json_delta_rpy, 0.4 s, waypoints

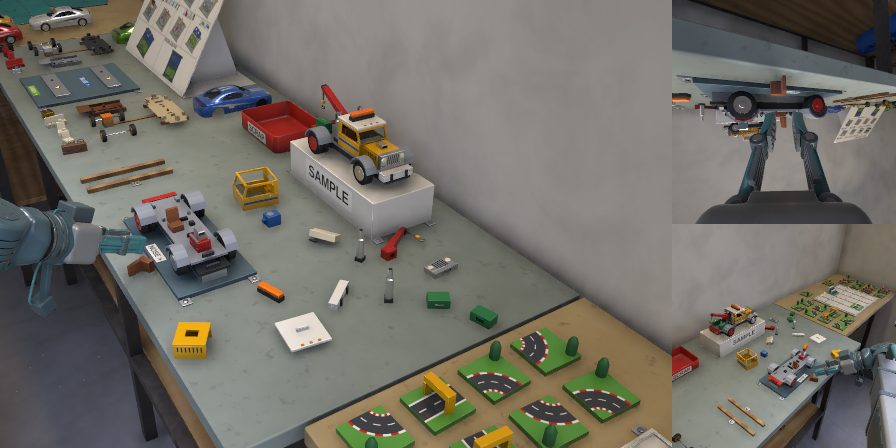R 501 -535 62, 73 46 -51, -53 85 0, 21. Base. Camera 386 -1425 620, 39 76 -53, 89 -45 1

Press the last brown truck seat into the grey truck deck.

{"arm": {"position": {"x": -1.7, "y": 0.2, "z": -17.7}, "rotation": {"roll": 0.3, "pitch": -1.1, "yaw": 0.3}}, "base": {"forward": 0.0, "left": -0.2, "turn_left": 0.0}}
